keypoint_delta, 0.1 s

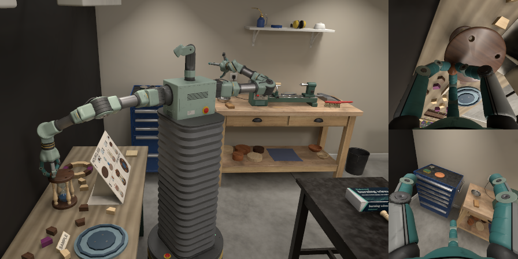R 207 429 2429, -38 19 91, 90 30 32, 142, tips 0 -82 147, 71 41 147, -71 41 147. L -690 820 1394, -1 100 0, 40 0 92, 11, tips 0 12 144, 12 -7 145, -12 -8 144. Base. Camera 1014, 1 37 93, 100 -4 0

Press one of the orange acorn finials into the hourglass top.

R497499498500500501501499501 L500505500514501527489501473t500468476i459524458m539523460 B500500500
